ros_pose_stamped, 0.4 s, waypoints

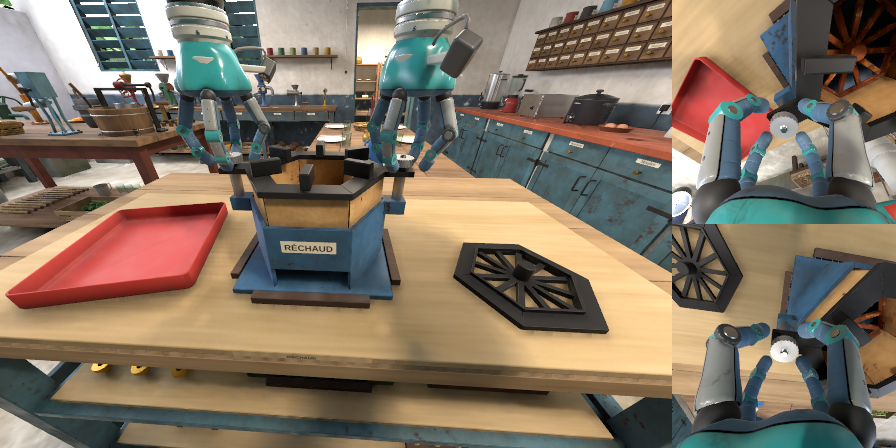R 483 -53 185, 0 -1 -100, 57 82 0, 45, tips 0 -29 123, 29 0 123, 0 29 123, -29 0 123. L 475 191 184, 0 0 -100, 26 -97 -1, 45, tips 0 30 123, 30 0 123, 0 -29 123, -29 0 123. Base. Head 6 32. Camera 166 9 270, 85 8 -52, 10 -100 0
right_pose: {position: {x: 0.4828, y: -0.0527, z: 0.1853}, orientation: {x: 0.296, y: 0.955, z: -0.003, w: 0.001}}
right_gripper: {position: 0.0449}
right_thumb: {thumb_x: 0.0000, thumb_y: -0.0291, thumb_z: 0.1230}
right_index: {index_x: 0.0290, index_y: 0.0000, index_z: 0.1228}
right_middle: {middle_x: 0.0000, middle_y: 0.0291, middle_z: 0.1227}
right_ring: {ring_x: -0.0293, ring_y: 0.0000, ring_z: 0.1233}
left_pose: {position: {x: 0.4750, y: 0.1912, z: 0.1841}, orientation: {x: -0.991, y: -0.131, z: 0.001, w: 0.003}}
left_gripper: {position: 0.0453}
left_thumb: {thumb_x: 0.0000, thumb_y: 0.0296, thumb_z: 0.1234}
left_index: {index_x: 0.0299, index_y: 0.0000, index_z: 0.1233}
left_middle: {middle_x: 0.0000, middle_y: -0.0292, middle_z: 0.1232}
left_ring: {ring_x: -0.0292, ring_y: 0.0000, ring_z: 0.1230}
base: {forward: 0.0000, left: 0.0000, turn_left: 0.000}
head: {pan: 0.100, tilt: 0.551}

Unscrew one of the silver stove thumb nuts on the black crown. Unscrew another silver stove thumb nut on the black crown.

right_pose: {position: {x: 0.4829, y: -0.0523, z: 0.1852}, orientation: {x: 0.678, y: 0.735, z: -0.001, w: 0.003}}
right_gripper: {position: 0.0444}
right_thumb: {thumb_x: 0.0000, thumb_y: -0.0288, thumb_z: 0.1224}
right_index: {index_x: 0.0297, index_y: 0.0000, index_z: 0.1227}
right_middle: {middle_x: 0.0000, middle_y: 0.0290, middle_z: 0.1227}
right_ring: {ring_x: -0.0292, ring_y: 0.0000, ring_z: 0.1231}
left_pose: {position: {x: 0.4751, y: 0.1913, z: 0.1838}, orientation: {x: -0.950, y: 0.312, z: 0.003, w: 0.004}}
left_gripper: {position: 0.0457}
left_thumb: {thumb_x: 0.0000, thumb_y: 0.0292, thumb_z: 0.1231}
left_index: {index_x: 0.0298, index_y: 0.0000, index_z: 0.1233}
left_middle: {middle_x: 0.0000, middle_y: -0.0290, middle_z: 0.1229}
left_ring: {ring_x: -0.0289, ring_y: 0.0000, ring_z: 0.1226}
base: {forward: -0.0002, left: 0.0000, turn_left: 0.000}
